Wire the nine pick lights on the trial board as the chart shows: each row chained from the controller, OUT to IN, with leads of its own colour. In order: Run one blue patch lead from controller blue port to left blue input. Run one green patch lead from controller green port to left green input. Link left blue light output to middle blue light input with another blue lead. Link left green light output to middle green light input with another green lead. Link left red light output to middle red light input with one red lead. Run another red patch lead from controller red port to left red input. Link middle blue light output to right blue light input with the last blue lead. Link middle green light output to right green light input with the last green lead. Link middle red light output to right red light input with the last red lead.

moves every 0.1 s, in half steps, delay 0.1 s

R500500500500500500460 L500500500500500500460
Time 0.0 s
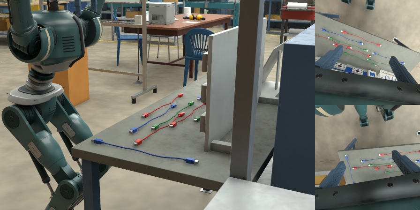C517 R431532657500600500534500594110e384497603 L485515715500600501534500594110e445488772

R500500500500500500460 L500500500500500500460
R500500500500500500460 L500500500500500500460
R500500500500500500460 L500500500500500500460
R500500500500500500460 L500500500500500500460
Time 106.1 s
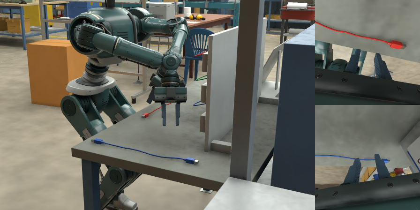C517 R510620581500588453600500501034e440549618 L492627677459588522454500411034e525554736

B500476500
B500473500
B500471499
B501468499
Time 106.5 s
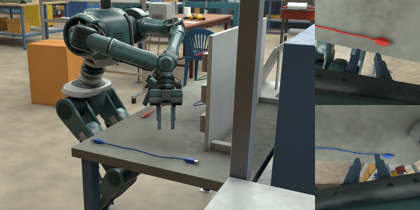C517 R506620572500588453600500501034e435549610 L487627668459588522454500411034e520554727

B501466499
B501465500
B500464500
B500462499
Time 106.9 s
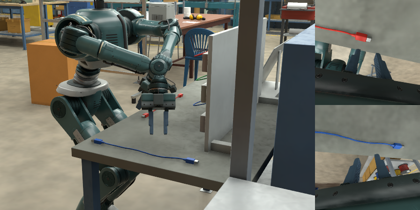C517 R499620559500588453600500501034e429549597 L481627655459588522454501411034e514554714

B500461499
B501460499
B501460499
B501459499
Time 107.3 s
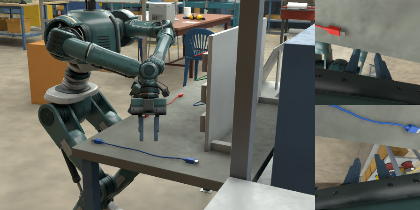C517 R492620545500588453600500500034e421549582 L473627641459588522454500411034e507554699

B501459499
B501459500
B500460500
B500461499
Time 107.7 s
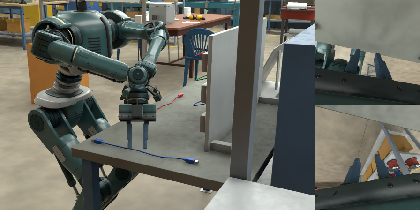C517 R484620529500588453600500500034e413549567 L466627625459588522453501412034e499554684

B500462499
B501463499
B501465499
R500500500 B501466499
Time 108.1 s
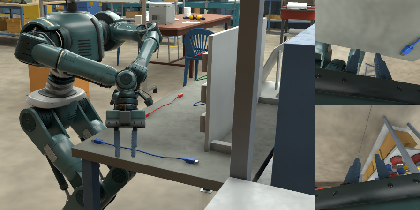C517 R476620515500588453600500500034e405549553 L458627611459588522453501412034e492554669

B500468500
B500471500
B500473500
B501475499
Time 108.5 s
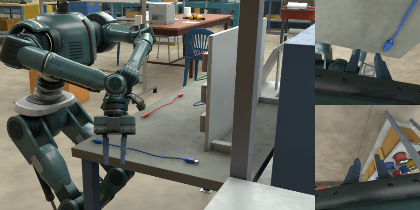C517 R469620501500588453600500500034e398549538 L451627597459588522453501412034e484554654

B501478499
B500481499
B500484500
B500487500
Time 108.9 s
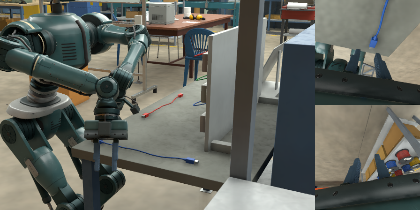C517 R465620494499588453600500500034e394549532 L447627590459588523453501412034e481554648

B500490500
B500493500
hold
hold
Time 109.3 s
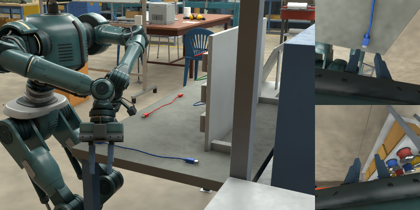C517 R463620489500588453600500500034e392549528 L445627586459588522453501412034e479554644

hold
hold
hold
L506522508
